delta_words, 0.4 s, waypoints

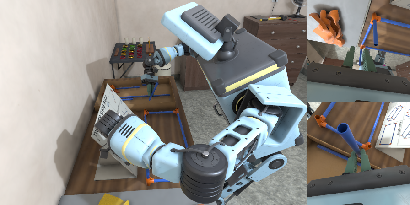R -40 652 1077, 6 74 -67, -72 -43 -54, 11. L -46 570 474, 49 87 2, -4 0 100, 22. Base. Camera 770, -2 55 83, 100 3 0

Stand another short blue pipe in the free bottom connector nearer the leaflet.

R right 5 down 13 near 29 tipnear 4 cw 2 tipright 9 close 11 L right 0 B500500500
